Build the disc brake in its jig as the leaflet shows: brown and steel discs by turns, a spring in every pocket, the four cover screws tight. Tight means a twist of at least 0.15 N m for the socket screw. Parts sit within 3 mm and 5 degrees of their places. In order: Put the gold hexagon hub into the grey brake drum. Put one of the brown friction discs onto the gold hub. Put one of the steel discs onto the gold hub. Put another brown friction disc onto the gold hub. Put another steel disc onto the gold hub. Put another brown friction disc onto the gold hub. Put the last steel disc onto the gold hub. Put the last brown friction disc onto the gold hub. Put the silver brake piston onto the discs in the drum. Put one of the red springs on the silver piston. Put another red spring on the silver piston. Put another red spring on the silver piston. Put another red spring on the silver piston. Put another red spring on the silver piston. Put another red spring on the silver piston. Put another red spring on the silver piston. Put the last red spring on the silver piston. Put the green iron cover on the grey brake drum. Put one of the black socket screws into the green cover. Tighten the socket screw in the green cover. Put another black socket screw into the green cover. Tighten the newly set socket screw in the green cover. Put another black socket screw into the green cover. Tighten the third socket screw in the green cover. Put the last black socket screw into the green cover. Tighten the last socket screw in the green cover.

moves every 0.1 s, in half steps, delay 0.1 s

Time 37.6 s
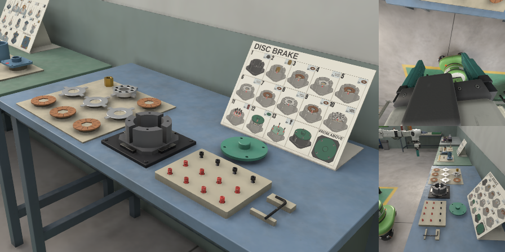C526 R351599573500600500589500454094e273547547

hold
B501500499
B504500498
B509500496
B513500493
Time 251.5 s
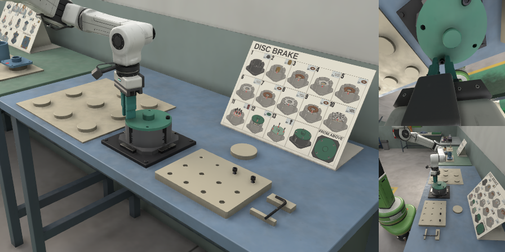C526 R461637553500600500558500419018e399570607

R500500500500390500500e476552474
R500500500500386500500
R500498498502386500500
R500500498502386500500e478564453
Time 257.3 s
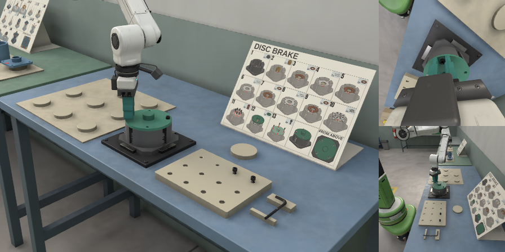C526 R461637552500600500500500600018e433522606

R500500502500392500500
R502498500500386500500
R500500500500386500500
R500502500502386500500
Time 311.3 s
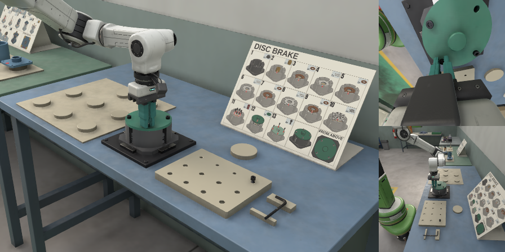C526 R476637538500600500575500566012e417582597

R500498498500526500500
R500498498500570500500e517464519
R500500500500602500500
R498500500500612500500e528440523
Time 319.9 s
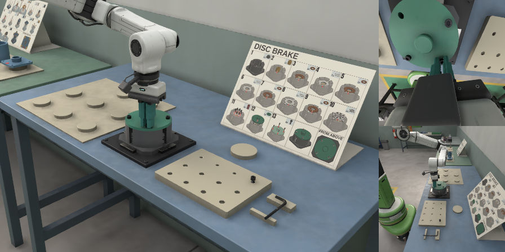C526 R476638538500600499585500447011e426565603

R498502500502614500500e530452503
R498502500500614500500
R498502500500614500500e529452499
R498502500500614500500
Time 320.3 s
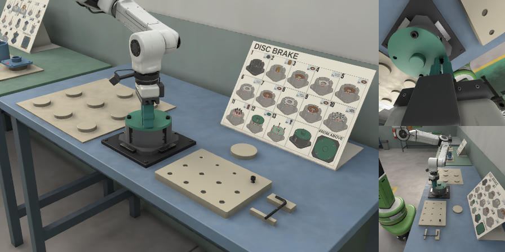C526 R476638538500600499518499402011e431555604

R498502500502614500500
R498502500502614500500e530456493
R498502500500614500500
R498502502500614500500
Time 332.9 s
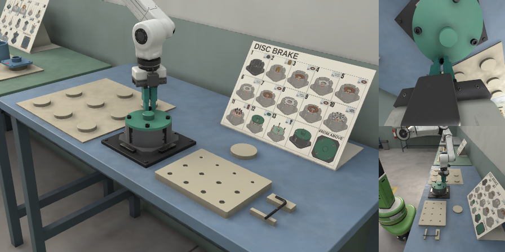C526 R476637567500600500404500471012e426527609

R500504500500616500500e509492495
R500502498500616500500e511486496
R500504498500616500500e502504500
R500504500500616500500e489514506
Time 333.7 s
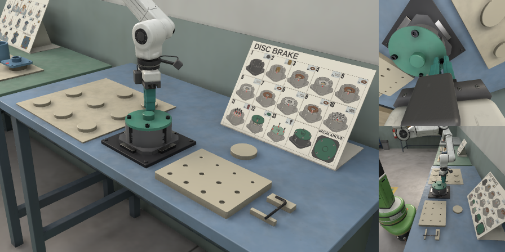C526 R476637567500600500481500598012e426527609

R500502500500526500500
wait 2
R500502500500500500514
R500502500500500500506
hold
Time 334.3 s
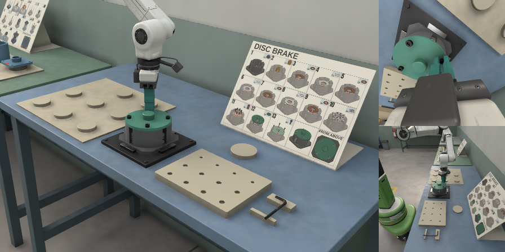C526 R476637567500600500502500600012e427526609

hold
hold
hold
R500500500500492500500
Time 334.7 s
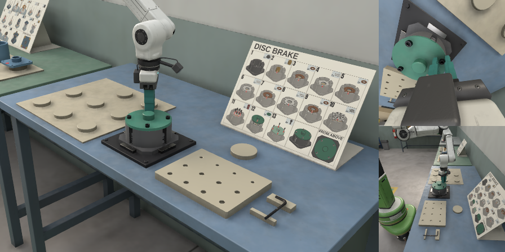C526 R476637567500600500502500600018e427526609

R500500500500452500500
R500498500500410500500e493506503
R498498500500390500500
R500498498500388500500e493510503
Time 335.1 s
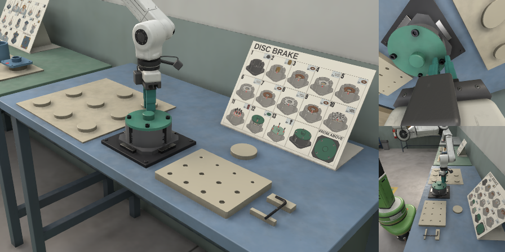C526 R476637567500600500460500591018e426527609

R500500498500386500500
R500500500500386500500e493510503
R500500500500386500500
R500498500500386500500e491512505
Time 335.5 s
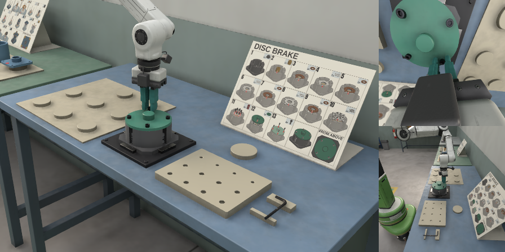C526 R476637567500600500405500532018e424530610

R500500500500386500500
R500500500500386500500e489514504
R500500500500386500500
R500498500500386500500e489518502
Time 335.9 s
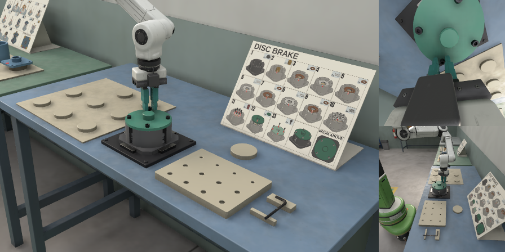C526 R476637567500600500413500451018e422533611

R498500500500386502500e491514503
R500498500500386500500
R500498500500386500500
R498500500500386500500e486526502
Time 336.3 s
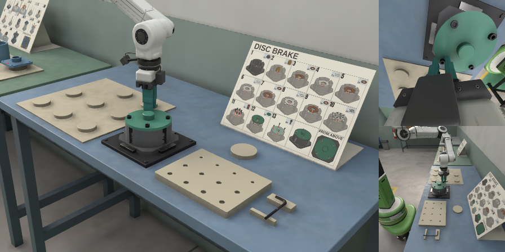C526 R476637567500600500478500402018e420537611

R500500500500386500500e487520502
R500500498500386500500
R500498500500386500500e488524500
R498500500500386500500
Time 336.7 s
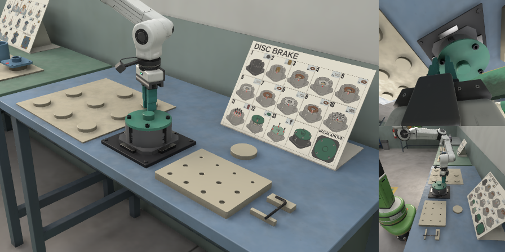C526 R476637567500600500558500419018e416542612

R498500500500386500500e484528499
R498500498500386500500
R500498498500386500500e484532497
R500500500500386500500e484530497
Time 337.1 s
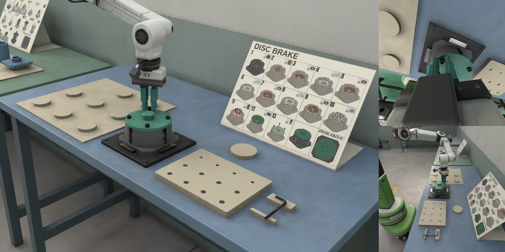C526 R475637567500600500599500489018e413548612

R500500500500386500500
R500498500500394500500e485532495
R500498498500432500500
R500500500500474500500
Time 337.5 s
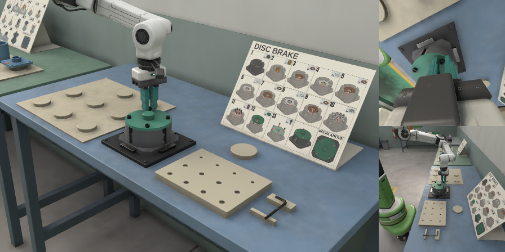C526 R476637567500600500579500562018e409555611

R500500500
hold
R500500500500500500482
hold
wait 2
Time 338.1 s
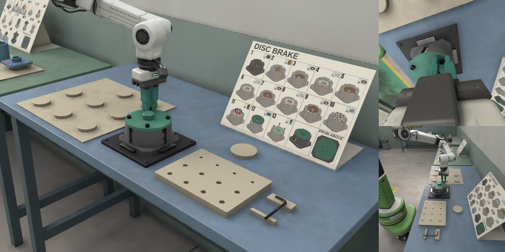C526 R476637567500600500575500566017e409556611

R500498500
hold
R500498500500508500500
R500498500500548500500e508482503
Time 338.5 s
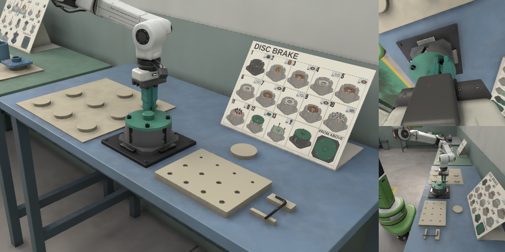C526 R476637567500600500576501565012e409556611

R500498500500588500500
R500498500500608500500e519462505
R500498500500614498500
R500498500500614500500e518464503
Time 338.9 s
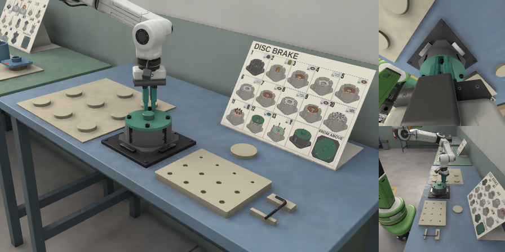C526 R476637567500600500600500508012e411551611

R500498500500614500500
R500498500500614500500e518466501
R500498500500614500500
R500498500500614500500e518470499
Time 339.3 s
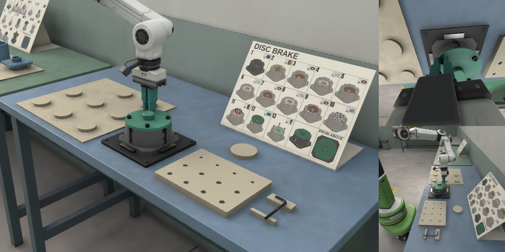C526 R476637567500600499572500431012e415545612

R500498500500614498500
R500498500500614498500e517474497
R500498500500614500500
R500498500500614500500e517474497
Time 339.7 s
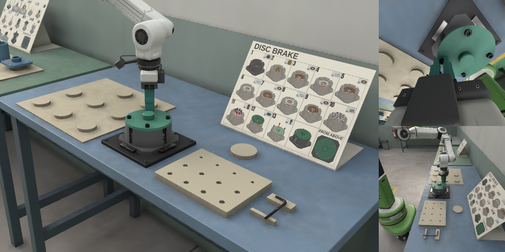C526 R476637567500600500497500400012e418539612

R500498500500614500500
R500498500500614500500e515478497
R500498500500614498500
R500498500500616498500e513478498
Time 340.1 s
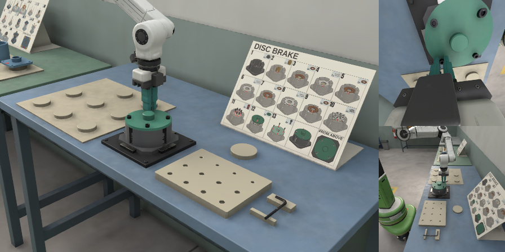C526 R476637567500600500424499435012e421534611

R500498500500614500500
R500498500502614500500e515484495
R500498500500614498500
R500498500500614500500e511482496
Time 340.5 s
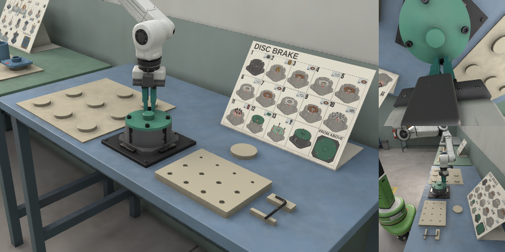C526 R476637567500600500401500513012e424531610

R500498500500614500500
R500498500500614500500e513484494
R500498500500614500500
R500498500500614500500e507486497
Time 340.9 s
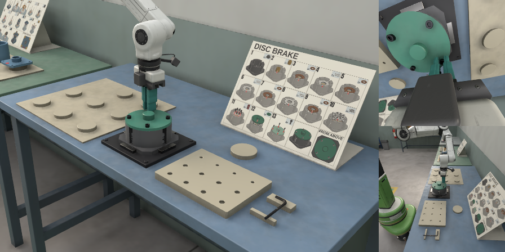C526 R476637567500600500443500583012e426528609

R500498500500606500500
R500498500500568500500e507488497
R500498500500526500500
hold
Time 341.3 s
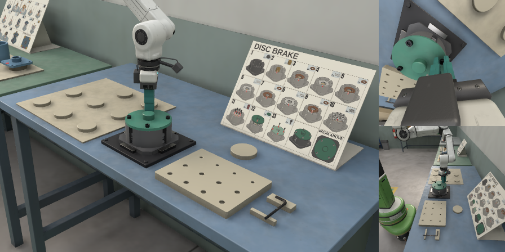C526 R476637567500600500501500600012e427526609

hold
R500498500500500500514
R500498500500500500506
hold
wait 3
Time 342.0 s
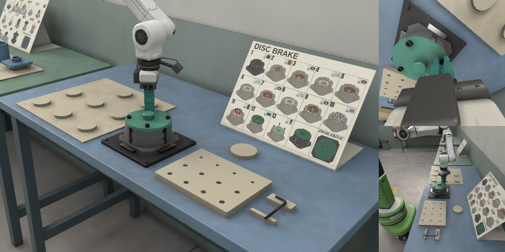C526 R476637567500600500502500600016e428525608

R500500498500492500500
R500500498500454500500
R500500500500412500500e491510505
R500500502500390500500
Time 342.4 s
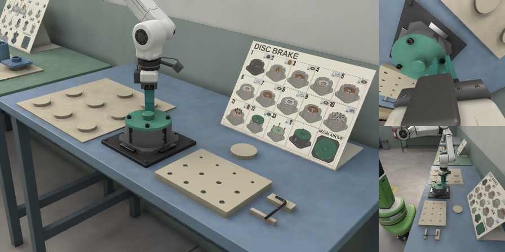C526 R476637567500600500488500599018e427526609

R500500500500386500500e493510503
R500500498500386500500
R500498500500386500500e489510504
R500500500500386500500
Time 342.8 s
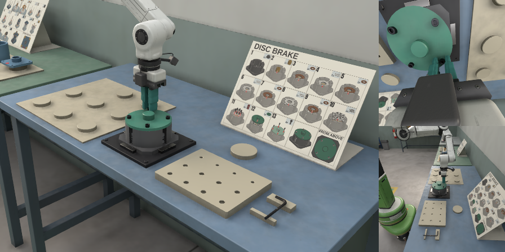C526 R476637567500600500420500559018e425529610

R500498500502386500500
R500498500500386500500e491510505
R498500500500386500500
R498500500500386500500
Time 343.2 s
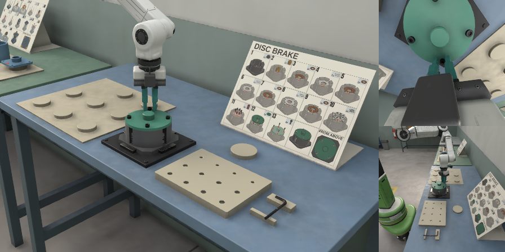C526 R476637567500600500402500480018e423532610

R500500500500386500500e489520502
R500500500500386500500
R500500500500386500500e489518502
R500498500500386500500
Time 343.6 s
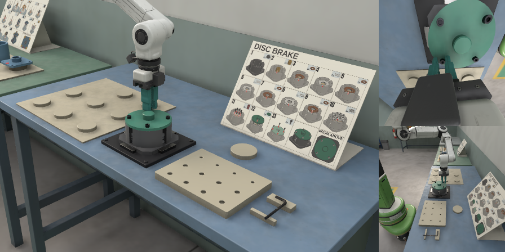C526 R476637567500600500449500414018e420536611

R498498500500386500500e490520500
R500500498500386500500
R500500498500386500500e486526502
R500500500500386500500e484528501
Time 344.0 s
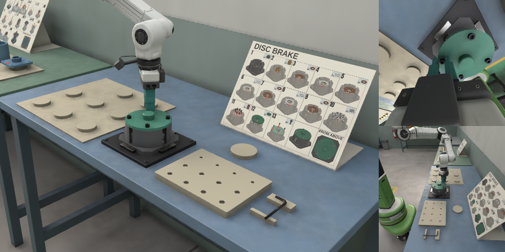C526 R476637567500600500530500405018e417540612

R498500500500386500500e488522500
R498500500500386500500
R500500498500386500500e484530499
R500500500500386500500
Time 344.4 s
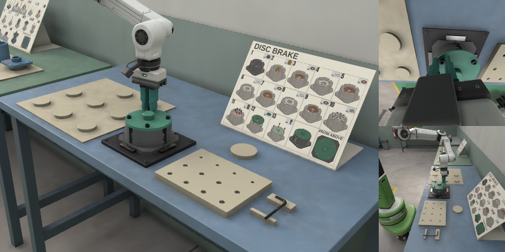C526 R476637567500600500591500459018e414546612

R500498500500386500500e482534497
R500498500500386500500e482532497
R500500498500394500500
R500500498500432500500
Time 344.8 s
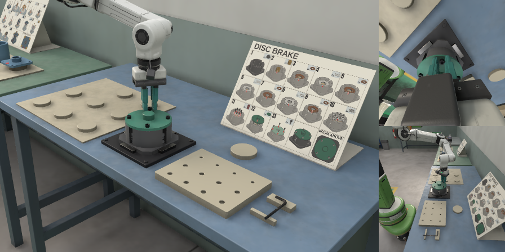C526 R476637567500600500592500540018e410553611

R498500500500474500500
hold
hold
R500500500500500500482
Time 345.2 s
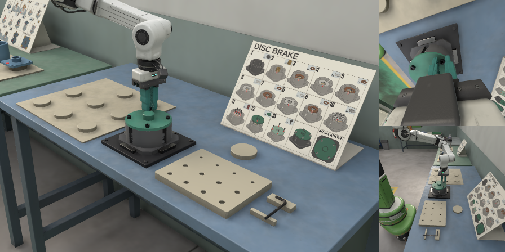C526 R476637567500600500575500566018e409557611

Re504494501
hold
hold
hold
hold
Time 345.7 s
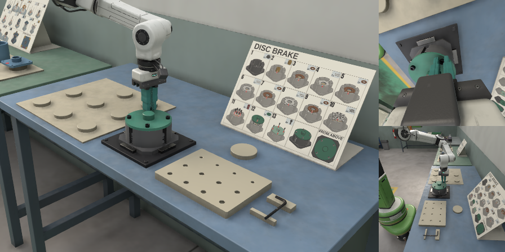C526 R476637567500600500575500566012e409556611

R500498500500508500500
R500498500500548500500
R500498500500588500500e515470505
R500498500500610500500
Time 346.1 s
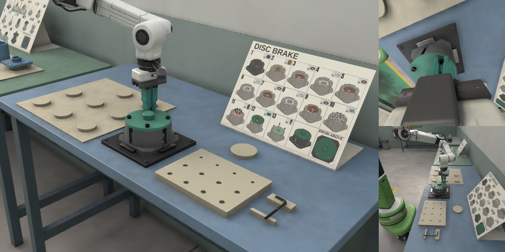C526 R476637567500600500584500555012e409555611

R500498500500614500500e520462503
R500498500500614500500
R500498500500614500500e518468501
R500498500500614500500
